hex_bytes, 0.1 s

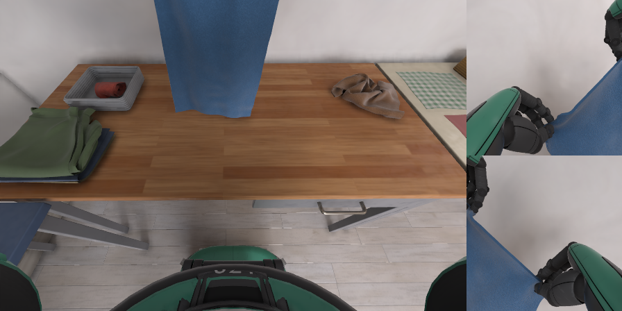R 73 -28 474, -17 85 50, -29 -53 80, 0, tips 16 41 125, 23 52 126, 5 50 124, -13 47 122, -27 49 109. L -134 -35 472, 18 85 50, -29 53 -80, 0, tips 19 -44 122, 25 -59 126, 4 -56 125, -13 -51 122, -27 -53 109. Base. Head 0 49. Camera 1267, 0 84 55, 100 0 0

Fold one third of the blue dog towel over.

7BE8988507E27FB80CFFF8008008008008008008008008008008008008008008007C276B85981B7F27FAFFF800800800800800800800800800800800800800800800800800800800800
